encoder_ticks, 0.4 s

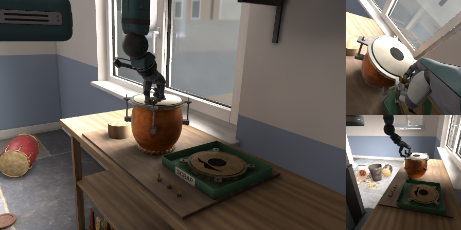R joints -20 58 124 -39 0, 475 164 1005, 0 0 -100, 94 33 0, 2, tips 18 34 106, 19 57 109, 7 45 63. Torso joints 939. Camera -34 -671 1274, 55 78 -30, 82 -57 4
1825,2709,3457,1606,2050,2,18,34,106,19,57,109,7,45,63,939

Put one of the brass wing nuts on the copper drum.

1822,2719,3452,1601,2052,0,18,38,104,20,50,105,7,45,63,939
